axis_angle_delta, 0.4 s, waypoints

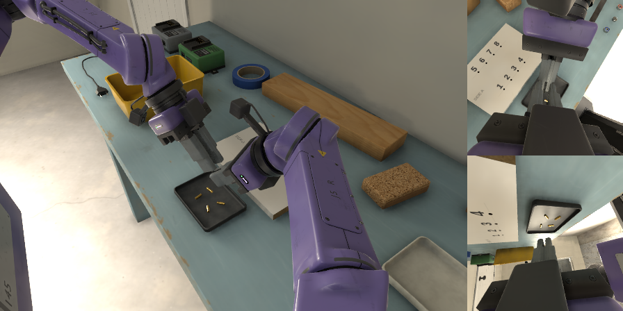R 465 39 889, -36 63 -69, -87 -50 0, 4. L 456 55 919, 28 -49 -83, -87 -50 0, 14. Camera 282 -367 1332, 35 66 -66, 87 -50 -4

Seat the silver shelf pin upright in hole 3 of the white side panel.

right position: 0.0 0.0 0.0; gripper: 0.0
left position: 0.1 -0.1 -0.5; rotation: 0.99 -0.15 -0.05 0.2
